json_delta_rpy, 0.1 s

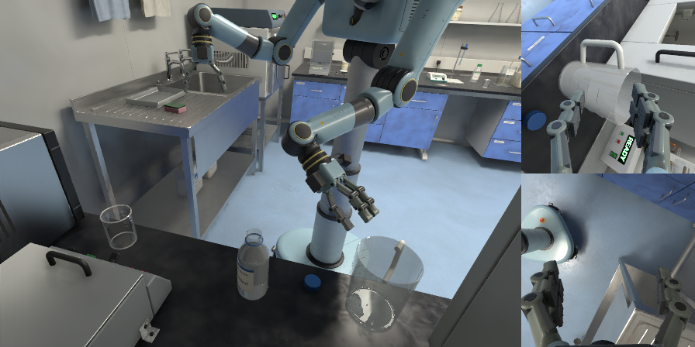R 531 -193 307, 7 21 -97, 94 -33 0, 104. L 415 435 169, -21 80 -56, -9 56 82, 58. Camera 845 735 557, -44 -74 -51, -87 49 4

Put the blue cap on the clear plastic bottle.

{"left": {"position": {"x": 8.5, "y": -3.6, "z": 2.9}, "rotation": {"roll": -5.8, "pitch": -3.2, "yaw": 3.4}}}
